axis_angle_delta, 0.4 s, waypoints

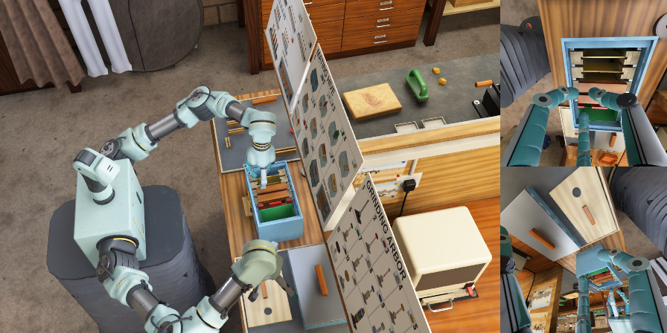R 484 -322 229, 13 34 -93, -50 84 23, 101, tips 0 -109 130, 29 16 146, -29 17 147. L 517 25 183, -9 -6 -99, 86 50 -11, 34, tips 0 17 147, 15 -9 146, -34 -20 146. Base. Camera 414 -936 1527, 5 60 -80, 98 -16 -7

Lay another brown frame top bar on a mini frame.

right position: 0.0 0.0 0.0; rotation: -0.20 0.91 0.35 0.3; gripper: 10.1; thumb: 0.0 0.0 0.0; index: 0.0 0.0 0.0; middle: 0.0 0.0 0.0
left position: 0.0 0.0 -0.1; rotation: -0.75 -0.13 0.65 0.8; gripper: 3.7; thumb: 0.0 2.2 0.0; index: 0.0 0.0 0.0; middle: 1.4 0.8 0.2
base: 0.0 0.0 0.0
